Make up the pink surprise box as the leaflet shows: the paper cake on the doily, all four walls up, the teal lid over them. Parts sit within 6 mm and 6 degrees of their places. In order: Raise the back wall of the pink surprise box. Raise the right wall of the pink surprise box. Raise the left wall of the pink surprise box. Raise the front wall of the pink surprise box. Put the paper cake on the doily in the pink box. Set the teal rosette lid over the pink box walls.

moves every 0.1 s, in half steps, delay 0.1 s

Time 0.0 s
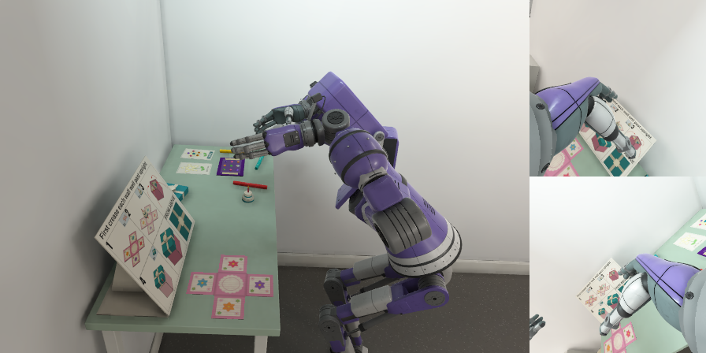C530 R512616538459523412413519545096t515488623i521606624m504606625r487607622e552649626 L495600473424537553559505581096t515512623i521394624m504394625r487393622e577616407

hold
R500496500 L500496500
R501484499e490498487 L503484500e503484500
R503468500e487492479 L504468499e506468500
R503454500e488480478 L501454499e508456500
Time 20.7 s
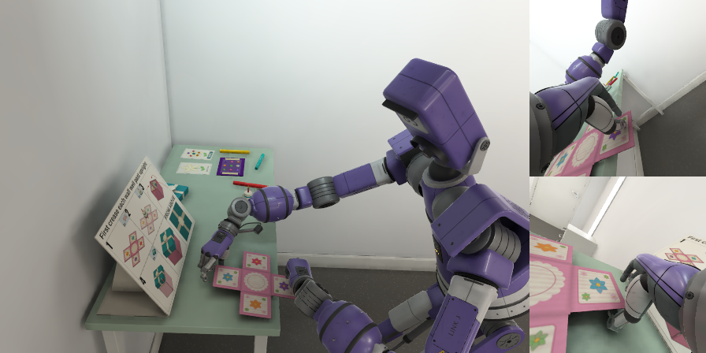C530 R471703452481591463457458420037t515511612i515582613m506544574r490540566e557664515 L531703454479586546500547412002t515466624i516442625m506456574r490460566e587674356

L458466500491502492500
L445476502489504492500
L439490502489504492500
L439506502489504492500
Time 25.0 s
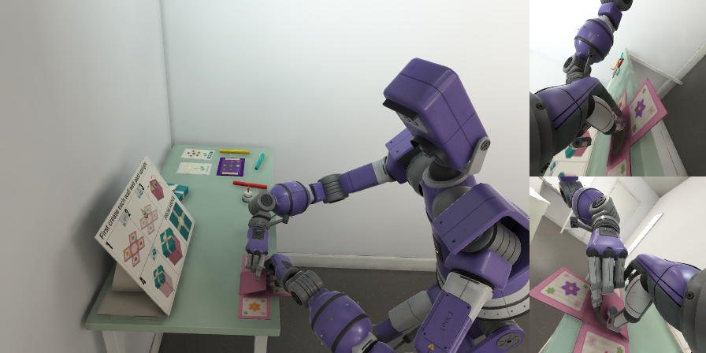C530 R505698451494590457494457410037t515511613i515582613m506544574r490540566e569670531 L513703454450581531501536407002t514465624i516442625m506456574r490460566e583674361

Lt506513503
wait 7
Lt506514502
hold
hold
Rt500501501
hold
hold
hold
Rt500499499
hold
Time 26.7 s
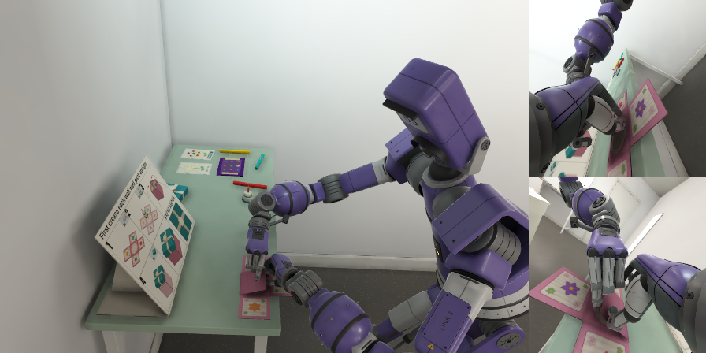C530 R505698451494590457494457410036t515512613i515582613m506544574r490540566e569670531 L513703454449581531500536407002t515466624i516442625m506456574r490460566e583674361

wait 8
Lt506513502
hold
hold
Lt506513503
hold
hold
Lt506512502
hold
hold
hold
hold
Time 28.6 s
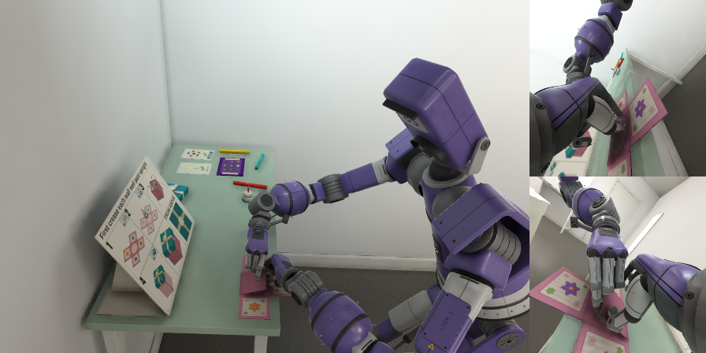C530 R505698451494590457494457410037t515511612i515582613m506544574r490540566e569670531 L513703454449581531500536407002t515465624i516442625m506456574r490460566e583674361

Lt506512503
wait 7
Lt505512502
hold
hold
R494494500
R484482502
R476470502500502500500
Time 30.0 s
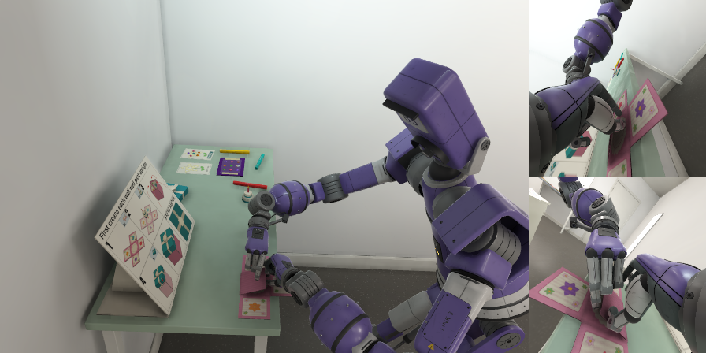C530 R504697451494590457494457410037t515511612i515582613m506544574r490540566e568670531 L513703454449581531500536407002t515465624i516442625m506456574r490460566e583674361

R472466500 Lt504512502
R467466499
R462466499500498497500
R463468500
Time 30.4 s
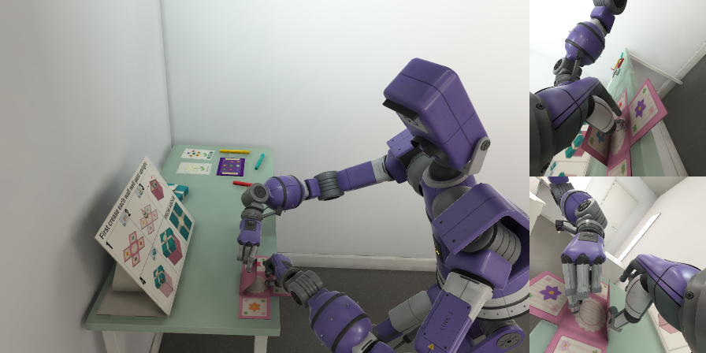C530 R498690451494590457494457410037t515511612i515582613m506544574r490540566e564666529 L513703454449581531500536407002t515465624i516442625m506456574r490460566e583674361

R469470500
R483474500501506501500
R494480500500514503500
R503490500499516501500
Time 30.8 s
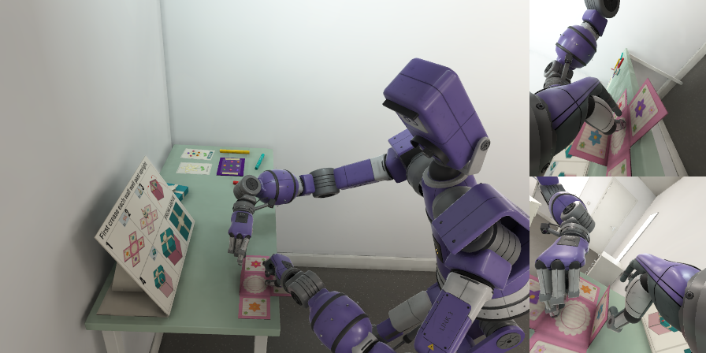C530 R493684451493590457492457410037t515511612i515582613m506544574r490540566e559661526 L513703454449581531501536407002t515465624i516442625m506456574r490460566e583674361

R503496500499510501500
hold
hold
Lt504512502
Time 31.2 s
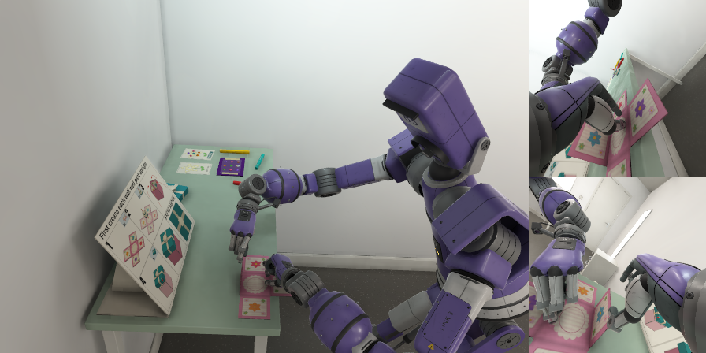C530 R493683451490590457486456411037t515511612i515582613m506544574r490540566e561663529 L513703454449581531500536407002t515465624i516442625m506456574r490460566e583674361

R500502500
R506506500 Lt503512503
R513510498 Lt503511503
R508520500500502500500
R494526500
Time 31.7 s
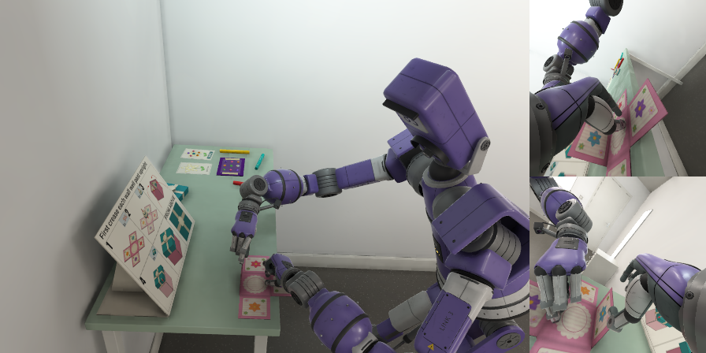C530 R495684451490590457486456411037t515511612i515582613m506544574r490540566e562664530 L513703454450581531500536407002t514465624i516442625m506456574r490460566e583674361

R469520500500512500500
R446510501500520500500
R443504501500522500500e484486485
R453504499500516500500
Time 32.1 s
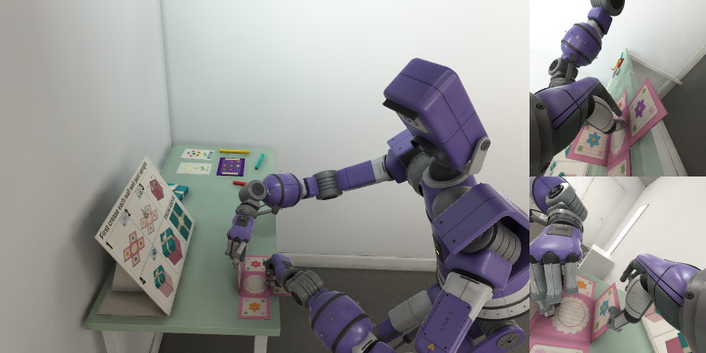C530 R489688451487590458479456413037t515511612i515582613m506544574r490540566e562664527 L513703454450581531501536407001t514465624i516442625m506456574r490460566e583674360

R467498502501510501500
R479492502
R489478500
R496470499
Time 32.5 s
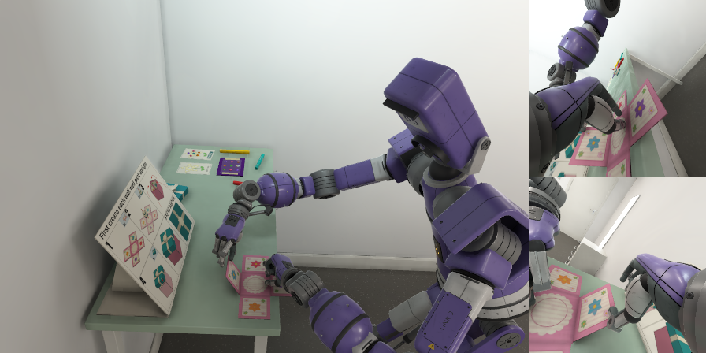C530 R481687452483590460472456414037t515511612i515582613m506544574r490540566e559662525 L513703454450581531501536407001t514465624i516442625m506456574r490460566e583674361

R497472500 L500506500
R497478500 L500500503
R500480500 L500492503
R501482501 L501488501
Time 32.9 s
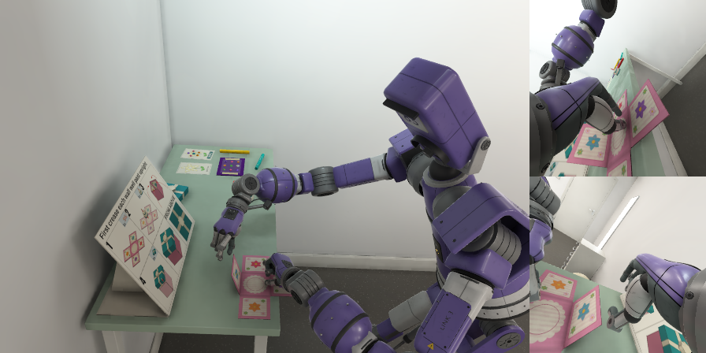C530 R481681452483590460472456414037t515511612i515582613m506544574r490540566e557659525 L513703455450581531501536407004t515467625i516442625m506456574r490460566e582674361

R504490510499496499500 L506488500501492496500
R506498520497494500500 L508492500504482490500t500498499
R507504530497492500500 L513496501507474487500t498492498
R509506534499490499500 L513496501507470487500t498491498
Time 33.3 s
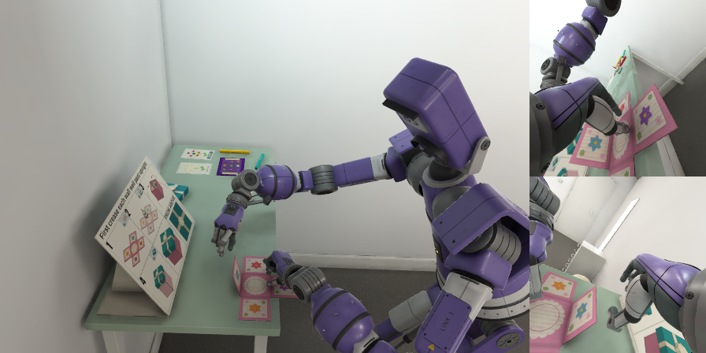C530 R481679453484590459474456414037t515511612i515582613m506544574r490540566e558659526 L514701454451583528508536407011t517475626i516442625m506456574r490460566e584675361

R512508534499490499500 L513496498508470486500
R512506534497490500500 L513496498508470486500
R512506534497490500500 L513496498510470487500
R510508535499488499500 L514496500511468489500
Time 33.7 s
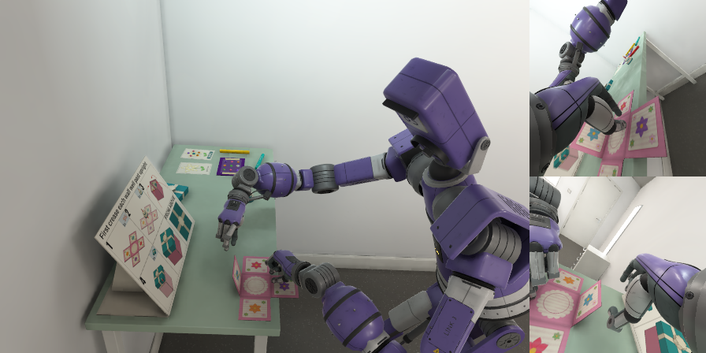C530 R484680461487589456480454413037t515511612i515582613m506544574r490540566e559659529 L517700454454586523532540414003t516467624i516442625m506456574r490460566e591683366

R512510534500488500500 L513496498513468490500
R512510531500490500500 L513496498513470490500
R513512532499490499500 L513498498513470490500
R513512532499490499500 L514498500514468491500
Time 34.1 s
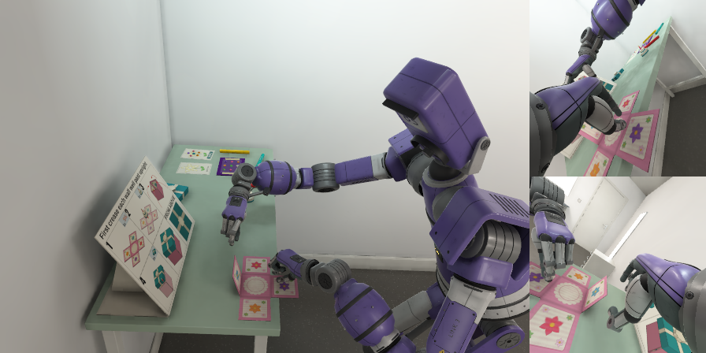C530 R487682468491589454487454412037t515511612i515582613m506544574r490540566e560659531 L520699454457588521554544428003t516466624i516442625m506456574r490460566e600690374

R512514531499490499500 L514498497514470494500
R513518530499490499500 L514498497514470494500
R516520527499490499500 L514498497514470494500
R516522524499490499500 L516496498516468496500e547516543
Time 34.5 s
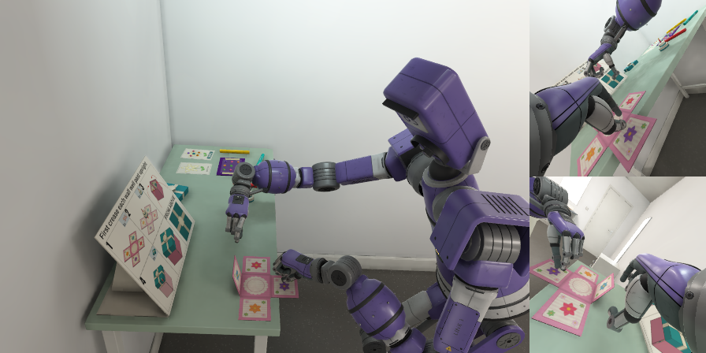C530 R489685475495588453494452412037t515511612i515582613m506544574r490540566e561659533 L523699453457588520571547447003t516466624i516442625m506456574r490460566e611696384

R516524521499490499500 L516496498516468498500e541510532
R514528517499490499500 L516498498517470500500e541506529
R513530510497490500500 L516498498517470500500e543504531
R514534503499490499500 L514498497516470501500e540502531
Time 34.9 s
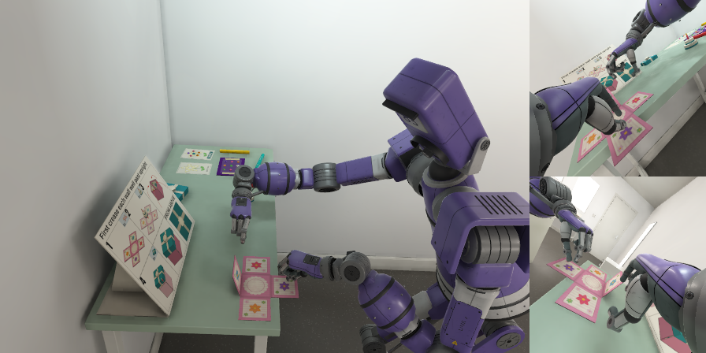C530 R493690479499587451500451413037t515511612i515582613m506544574r490540566e562660533 L526698453454586521582550471003t516466624i516441625m506456574r490460566e621699392

R513530498499490499500 L514498497513472501500e534500525
R510526496500492500500 L513500498511478503500e526500517
R503524497500496500500 L507510499507488501500e514500500
R501526499 L501522501e504498487
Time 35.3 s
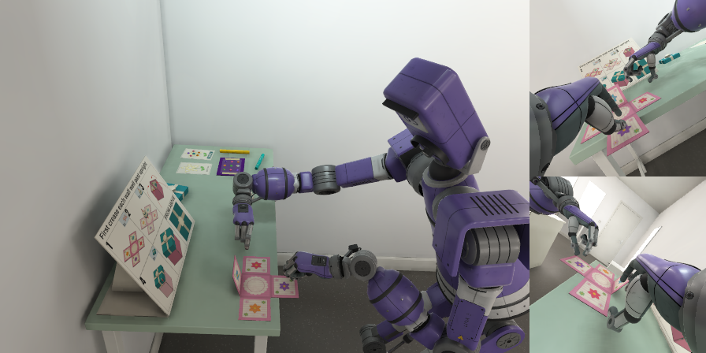C530 R496696479503587450506450414037t515511612i515582613m506544574r490540566e561661530 L529697452449584520585553494003t516466624i516441625m506456574r490460566e628699397

R500522500 L500526500e498498482
R500520500 L500526500e497498480
R500514500 L501520501e496498482
R500508500 L503514500e496498484
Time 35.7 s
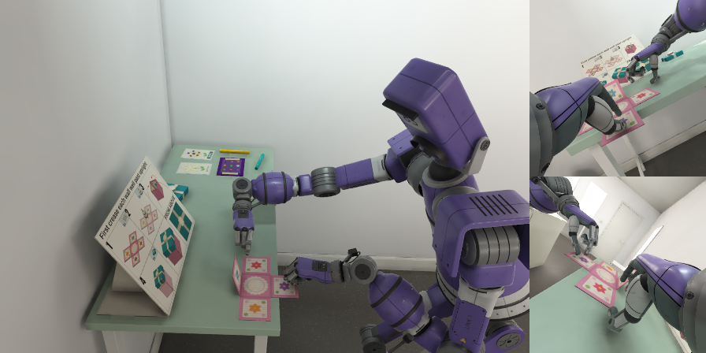C530 R496701479503586450506450414037t515511612i515582613m506544574r490540566e561662528 L529702452449584520585553496003t516466624i516442625m506456574r490460566e628699394

L501512499e498500490
L500510500e501500496
L500506500
hold
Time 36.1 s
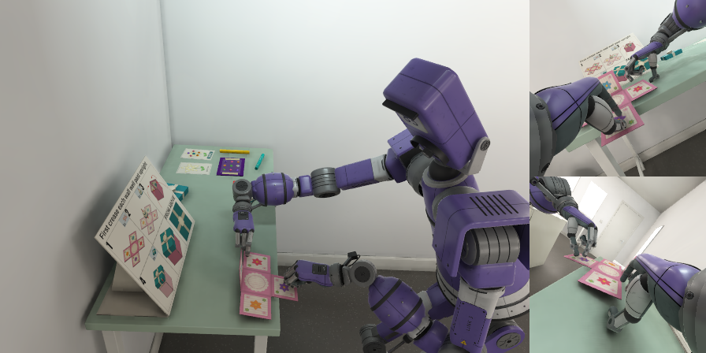C530 R496702479503587450506450414037t515511612i515582613m506544574r490540566e561662528 L529705452449584520585553495002t516466624i516441625m506456574r490460566e628698392

hold
hold
hold
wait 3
R504500487
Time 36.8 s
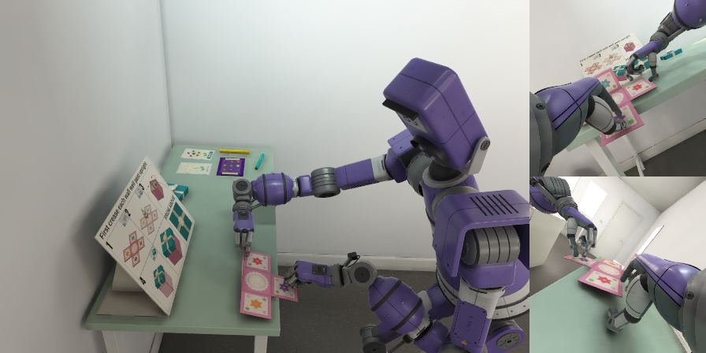C530 R496702479503587450506450414037t515511612i515582613m506544574r490540566e561662528 L529705452449584520585553495002t516466624i516442625m506456574r490460566e628698392

R507500473
R505500469
R503500472
R501500476
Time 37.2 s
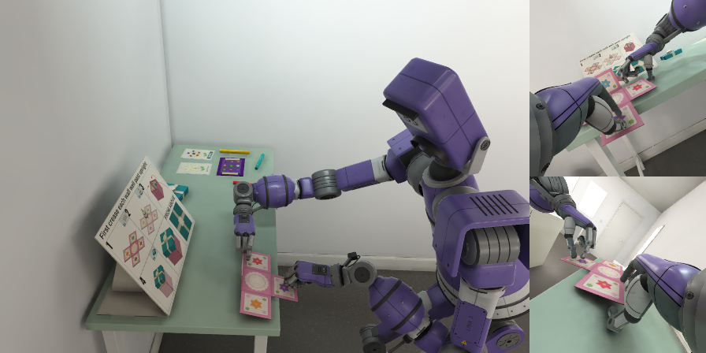C530 R497702473503587450506450414037t515511612i515582613m506544574r490540566e562664527 L529705452449584520585553495002t516466624i516442625m506456574r490460566e628698392

R500500483 L499498499
R500500492 L497486497
R500500497 L491470494500498500500
L473460488496490496500e448502499
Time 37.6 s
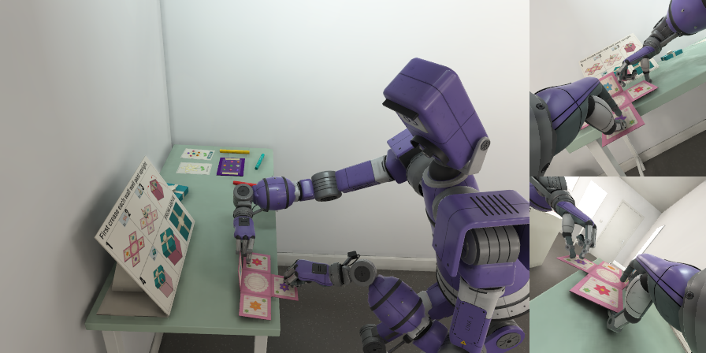C530 R497702471503587450506450414037t515511612i515582613m506544574r490540566e561665526 L529703452449584520585553495003t516466624i516442625m506456574r490460566e628698391

L455462481493482493500e414500500
L442472477493478490500e401494501
L435488475491476489500e401488501
L435504475493476490500e409480495
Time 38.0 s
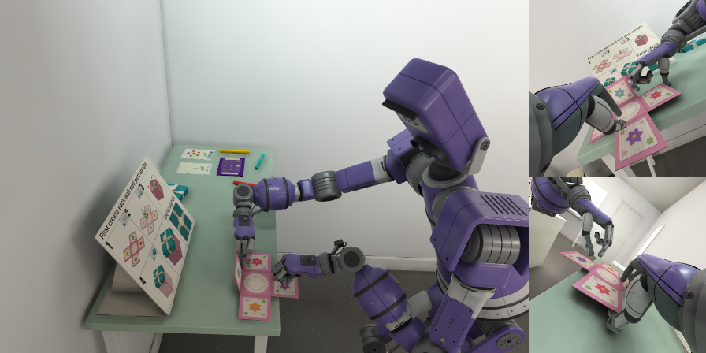C530 R497702471503587450506450414037t515511612i515582613m506544574r490540566e561665526 L519697447452587510588548505003t516466624i516441625m506456574r490460566e612698392

L439516474494478492500e431482499
L459526482494488494500
L479530490
L493526496500500500500
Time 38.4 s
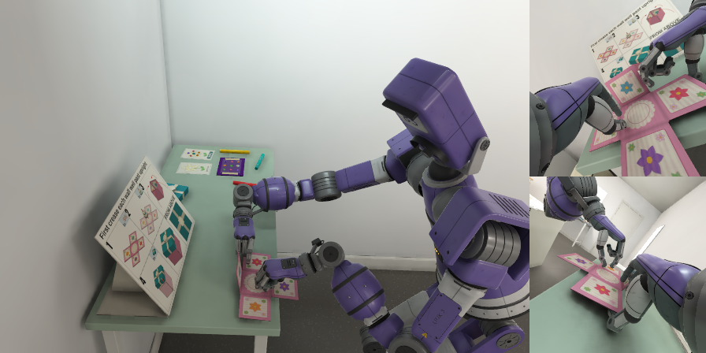C530 R497702471503587450506450414037t515511612i515582613m506544574r490540566e561665526 L508701442456590500589544514003t516466624i516441625m506456574r490460566e598695392

R501498499 L499518499
R501486493500506500500e510500518 Lt499500500
R501472487500514500500 L500508500
R503464483500518500500
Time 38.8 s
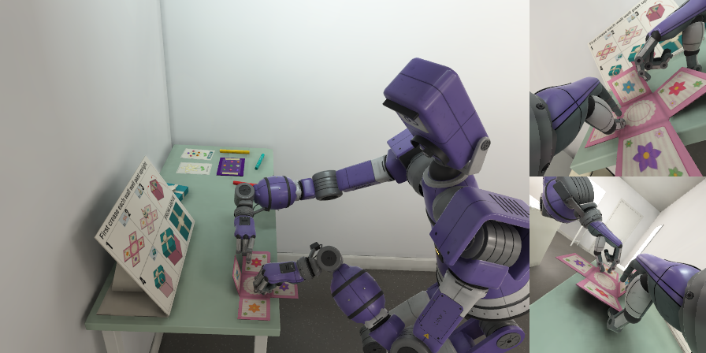C530 R497700470502587450503450413037t515511612i515582613m506544574r490540566e562665528 L507703442456590500589544514000t516464624i516441625m506456574r490460566e599695391

R503462477500518500500t500501500 Lt499503501
R503464472500518500500t500501501 L499506499500500500500t499504501
R502468466499518499500 L499506499503502500500
R502474463499516499500 L499506496513506501500t499505501e517504488
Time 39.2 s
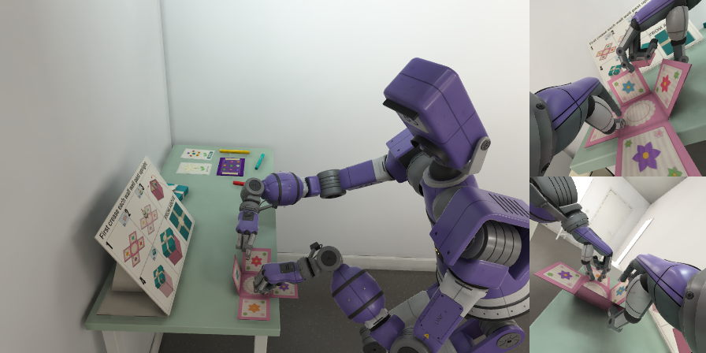C530 R498692464495587451491451414037t515511612i515582613m506544574r490540566e567667533 L507703442456590501589544514000t515463624i516441625m506456574r490460566e599695391

R502480460500516500500 L500506494520510503500
R504488459500518500500 L500506492524512504500t499505502
R504494459499518499500 L500506492524514504500t499506502
R504500459499516499500 L500506492524514504500
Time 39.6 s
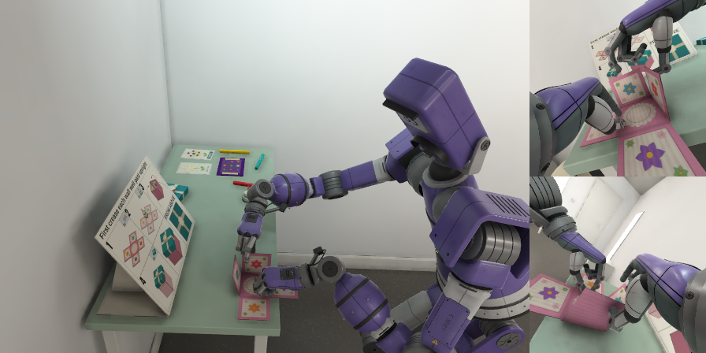C530 R498689456489587452480451415037t515511613i515582613m506544574r490540566e569668535 L507703441454587518589544514000t515464624i516441625m506456574r490460566e602695387

R502506458500516500500t501501499 L500508492527512504500
R504514459500512500500 L501508493524512504500t498506501
R504518462497508500500e501508487 L500508494520510503500
R501524465 L500506497513506501500t498507501
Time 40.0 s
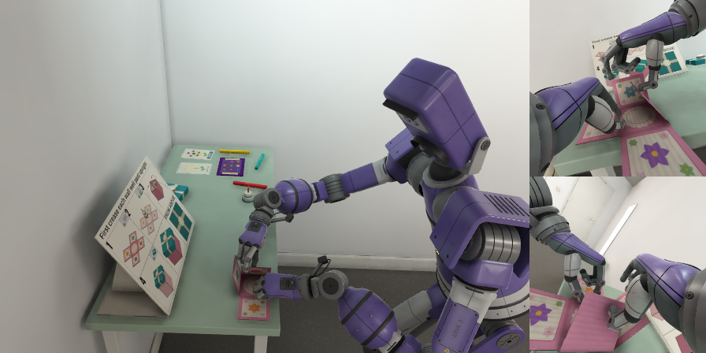C530 R499690447485587453471450418036t515512612i515582613m506544574r490540566e570671533 L507703440454581537589544513000t516464624i516441625m506456574r490460566e606694379

R500528469500502500500
R500528475t500499500
R498520484
R500516489 Lt497507502
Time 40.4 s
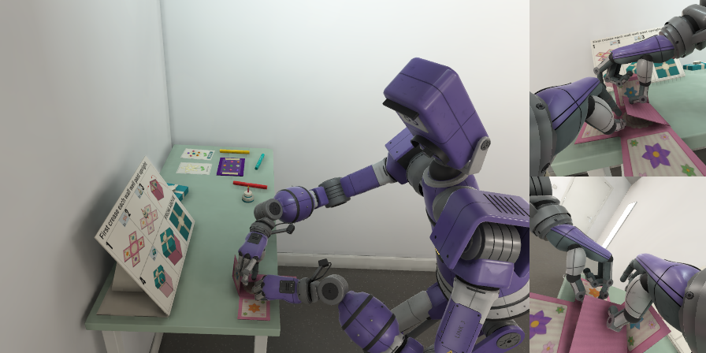C530 R499696441484587452470450419036t515512612i515582613m506544574r490540566e570672529 L507703440454579541589544514001t516465624i516441625m506456574r490460566e607693377

R500512494
hold
hold
Lt497508501
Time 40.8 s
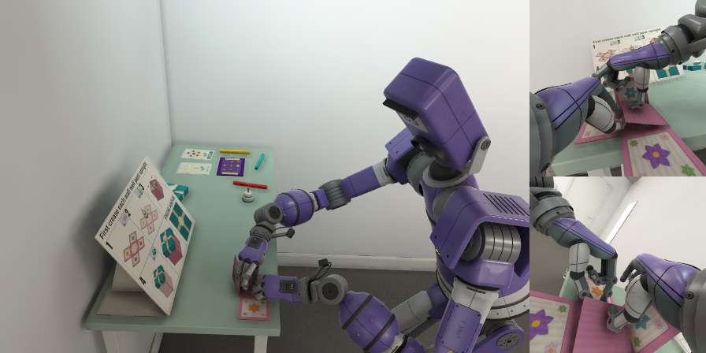C530 R499698440484587452470450419037t515511612i515582613m506544574r490540566e570673527 L507703440454579541589544514001t515465624i516441625m506456574r490460566e607693377

hold
hold
hold
hold
hold
hold
hold
Lt496508501
hold
hold
Lt496508502
hold
hold
hold
Lt496509501
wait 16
Lt497509501
hold
Lt497509502
hold
Lt496509502
hold
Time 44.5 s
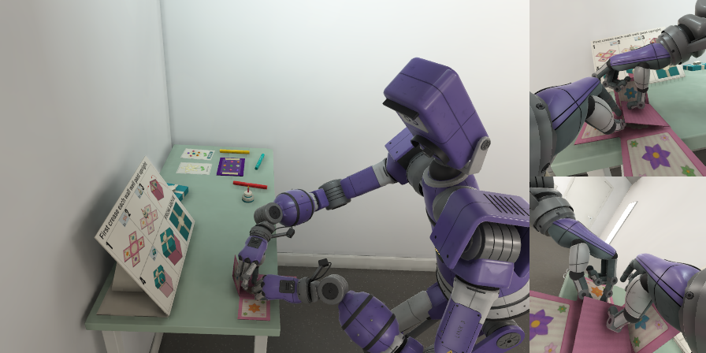C530 R499697440484587452470450419037t515511612i515582613m506544574r490540566e570673527 L507703440454579541589544514002t515466625i516441625m506456574r490460566e607693377

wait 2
R499498501
R499486510
R497474520
R499470530500496500500
R503472534503492500500
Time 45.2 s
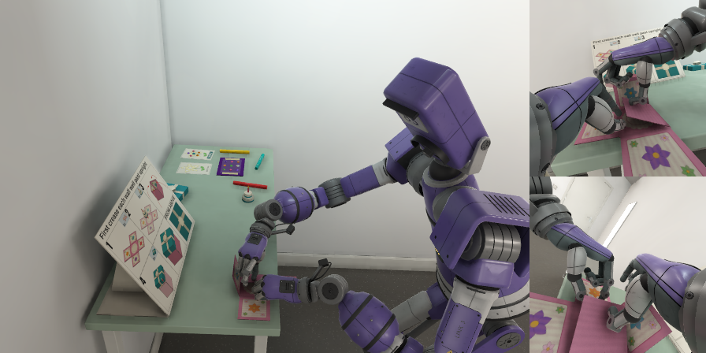C530 R499695442484587452470450419037t515511612i515582613m506544574r490540566e570672529 L507703440454579541589544514002t515466625i516441625m506456574r490460566e607693377

R505478535503490500500
R502484538503490500500
R502492538503490500500
R503496534503490500500
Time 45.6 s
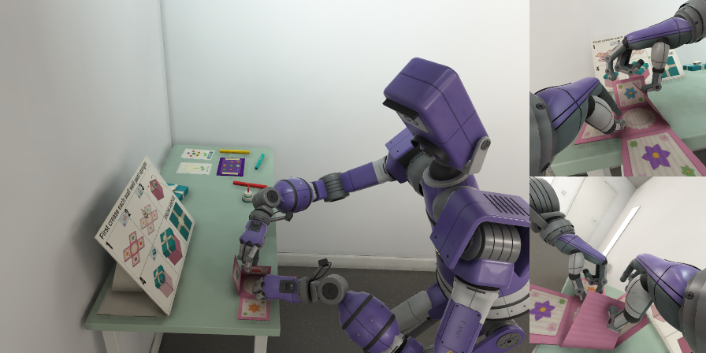C530 R500689450487587453476451416037t515511612i515582613m506544574r490540566e570669534 L507703440454579541589544514002t515466625i516441625m506456574r490460566e607693377

R505500530503488500500
R503504528503490500500
R500504517500494500500
R500502506500498500500
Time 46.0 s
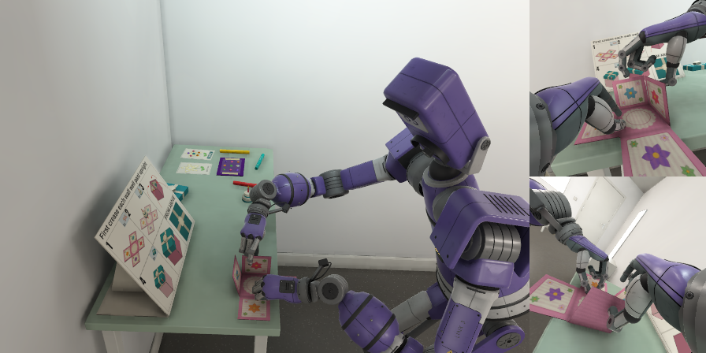C530 R501689457491588454482453414037t515511612i515582613m506544574r490540566e570668536 L507703440454579541589544514002t515466625i516441625m506456574r490460566e607693377

hold
hold
R511510514510500498500
R522520529520498497500
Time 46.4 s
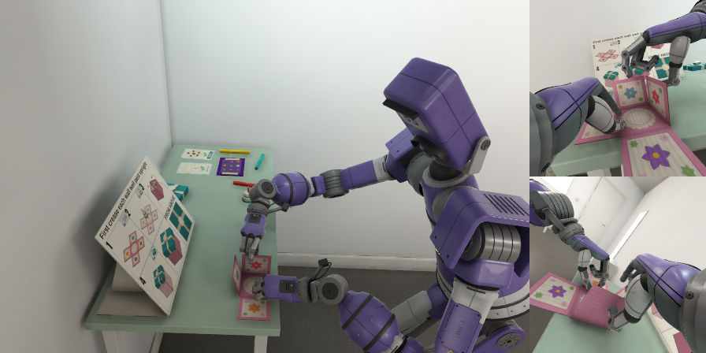C530 R501689458491588454483453413037t515511612i515582613m506544574r490540566e570668536 L507703440454579541589544514002t515466625i516441625m506456574r490460566e607693377

R516520538524498495500 Lt497509501
R505512538523500494500
R499502541521500496500
R499498547517500497500
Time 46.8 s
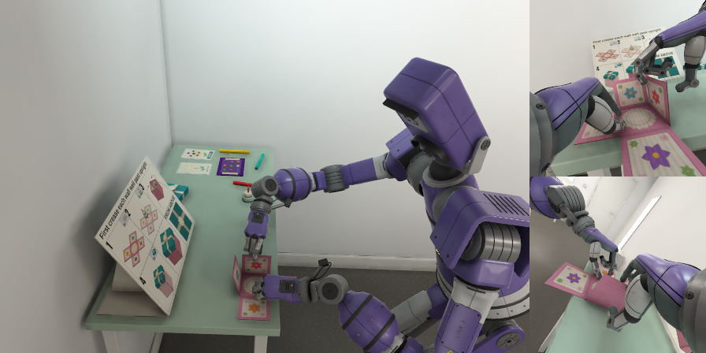C530 R504693465494595468482468407037t515511612i515582613m506544574r490540566e571664541 L507703440454579541589544514002t515466624i516441625m506456574r490460566e607693377

R501500545510500498500
R500504540504500499500e507488521
R499498527
R499490518
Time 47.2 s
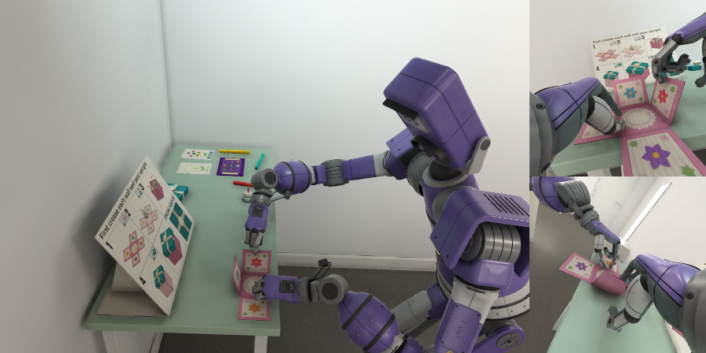C530 R504694475495597476482476405037t515511612i515582613m506544574r490540566e571661545 L507703440454579541589544514002t515466624i516441625m506456574r490460566e607693377

R499478510
R500470506 L500506500
R500470500 L497502500
R500476500 L496496499
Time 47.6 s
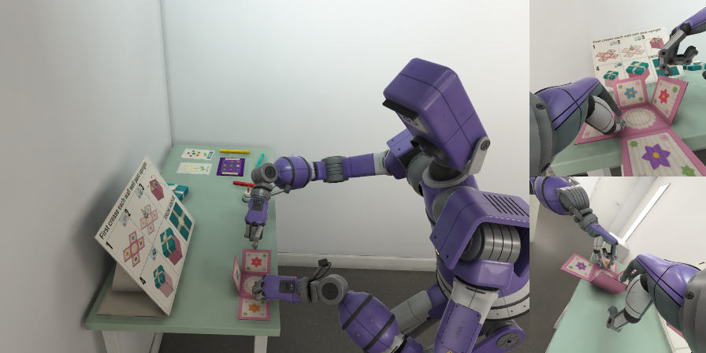C530 R504689478495597476482476405037t515511612i515582613m506544574r490540566e571659547 L507703440454579541589544514002t515466624i516441625m506456574r490460566e607694377

R500480500 L496490499t497507501
R500482500 L497480500t497504501
R500486500 L499462499t499500500
R500490500 L500452494t502494499
